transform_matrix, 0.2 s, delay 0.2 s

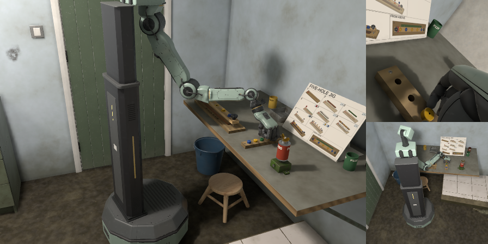R 497 -533 18, 0 -3 -100, 13 -99 3, 12, tips 22 34 129, 24 78 130, 8 52 90, -13 48 80. Base. Camera -721 -1588 854, 48 76 -43, 85 -53 2
matrix: 0.992 0.127 0.002 0.497 0.127 -0.992 -0.025 -0.533 -0.002 0.025 -1.000 0.018; gripper: 0.012; thumb: 0.022 0.034 0.129; index: 0.024 0.078 0.130; middle: 0.008 0.052 0.090; ring: -0.013 0.048 0.080
base: 0.000 0.000 0.000

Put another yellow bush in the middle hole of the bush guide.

gripper: 0.007; thumb: 0.022 0.037 0.129; index: 0.024 0.073 0.131
